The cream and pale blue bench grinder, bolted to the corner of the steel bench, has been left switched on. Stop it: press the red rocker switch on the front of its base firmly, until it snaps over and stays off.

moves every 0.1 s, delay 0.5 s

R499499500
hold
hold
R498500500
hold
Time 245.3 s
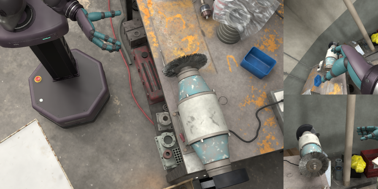C571 R482703377599517502502499400096t515488623i521606624m504606625r487607622l472604602e377629415

hold
hold
hold
hold
R499499500
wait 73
Rt502501500i500502499
Rt527518502i501506497m500506499r500502499
Rt554548492i503523487m500519496r499511496l498503498
Rt555575473i505533479m500533488r497525488l495508495
Rt523587456i505532475m500533484r496528484l491514489
Rt487569460i503520481m501521486l491514487
Ri501507492m501510491r498510491
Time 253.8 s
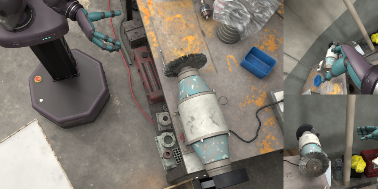C571 R482703377599517502502499400096t516488623i521606624m504606625r487607622l472604602e377629415

Rt489513492i500500499m500506494r499505495
Rt498498502i495484514m499488509r500498501
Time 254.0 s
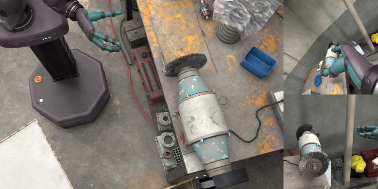C571 R482703377599517502502499400091t546507625i522612622m504615624r487611620l471605602e377629415

Rt495483510i491455525m499442520r501466518l500487508
Rt484470512i492427521m501404495r505419508l507448512
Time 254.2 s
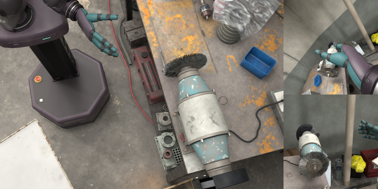C571 R482703377599517502502499400059t581564597i526635606m504640614r485631610l467612597e377629415

Rt470461504i497430507m502417459r507409467l515425486
Rt468460493i500459497m502457455r505442447l513442459
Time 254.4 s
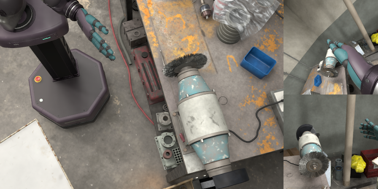C571 R482703377599517502502499400031t563598578i526641600m505648607r483639604l462618591e377629415

Rt472460491i500484497m501490476r502483459l512477460
Rt472460492i500492498
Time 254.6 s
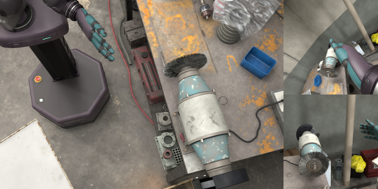C571 R482703377599517502502499400026t561600577i525635607m504648608r483640602l462618591e377629415

Rt473460491i499493498m500500495l501500494
Rt474459490
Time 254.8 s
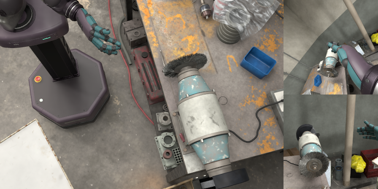C571 R482703377599517502502499400000t556586589i517591628m504586623r485598620l464597603e377629415

R499500500t475460491i498492498
R501505495500500501500t487455484
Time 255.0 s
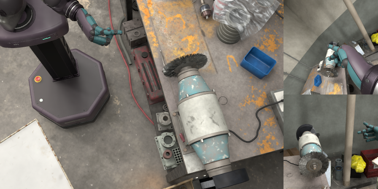C571 R482703377599517502502499400000t553587590i516559627m506545584r490541581l475541580e377629415

R505512489500500503500t490468498i498497499
R511521478500500505500t494488500
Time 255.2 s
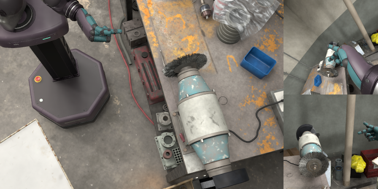C571 R482703377599517502502499400000t552587590i516558627m506544579r490540567l478538562e377629415

R516529470500500507500t496496499
R519536462500500509500t498498498
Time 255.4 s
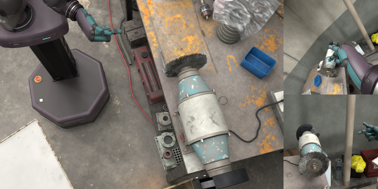C571 R482703377599517502502499400000t539590597i516555627m506544575r490540566l478539560e377629415

R520541458500499510500t498499498i499499500
R520543454500499510500t498500499
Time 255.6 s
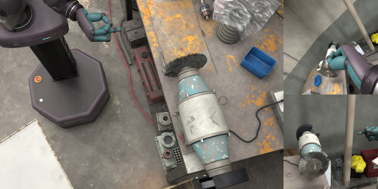C571 R482703377599517502503499400000t531556582i517549625m506544575r490540566l478539559e378629415

R519543453500500510500t498500500
R519543452500500509500t498500500
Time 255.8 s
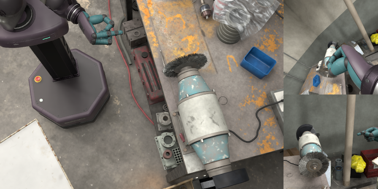C571 R483705375598518502503499400000t528546582i517550625m506544575r490540566l478539559e382629414

R519543453500500509500t499500500i499501500
R519544453500500508500
